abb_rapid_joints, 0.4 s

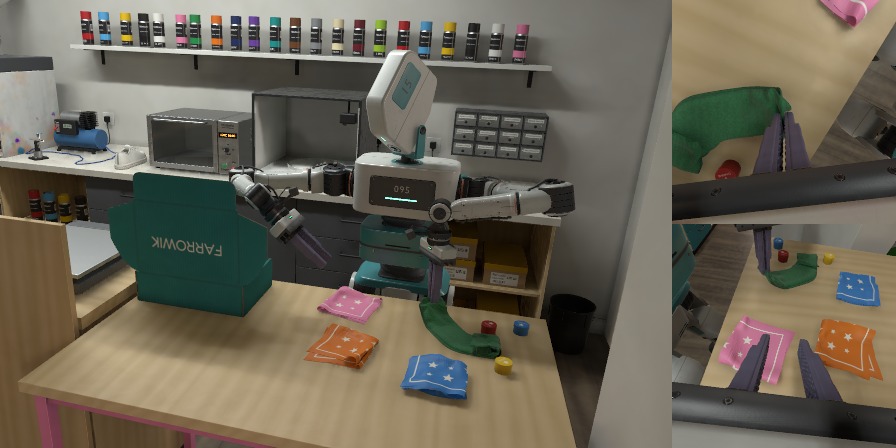R joints 81 74 -76 112 -49 67 -60, 398 -171 164, -1 76 -65, 100 1 -1, 41. L joints 108 40 -107 134 -86 79 35, 316 140 62, 4 2 -100, -83 -56 -5, 4. Torso joints 328. Base. Camera 1767 224 747, -92 -24 -32, -27 96 4
T_ROB_R: MoveAbsJ [81.1,74.2,-76.3,112.0,-48.5,67.2,-59.6], vmax, fine, tool0;
T_ROB_R: g_MoveTo 41.1;
T_ROB_L: MoveAbsJ [107.9,40.5,-106.6,133.7,-85.6,78.6,35.1], vmax, fine, tool0;
T_ROB_L: g_MoveTo 4.4;
Set_torso [328.3];
Set_base [0.0,0.0,0.0];

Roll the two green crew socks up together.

T_ROB_L: MoveAbsJ [111.1,43.3,-102.5,130.3,-77.4,82.2,29.5], vmax, fine, tool0;
T_ROB_L: g_MoveTo 0.0;
Set_base [0.1,0.0,0.0];
